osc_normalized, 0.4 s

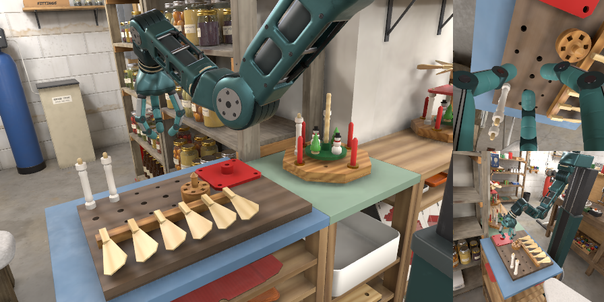R 556 215 981, 0 -1 -100, -100 2 0, 33, tips 0 -25 153, 22 13 152, -22 12 153. Base. Camera -216 317 1213, 88 -30 -36, -35 -94 -6

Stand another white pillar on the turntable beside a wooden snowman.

[-0.016, 0.584, -0.018, 0.006, 0.000, 0.296, 0.55, 0.000, 0.000, 0.000, 0.000, 0.000, 0.000, 0.000, 0.000, 0.000, 0.000, 0.000, 0.000]
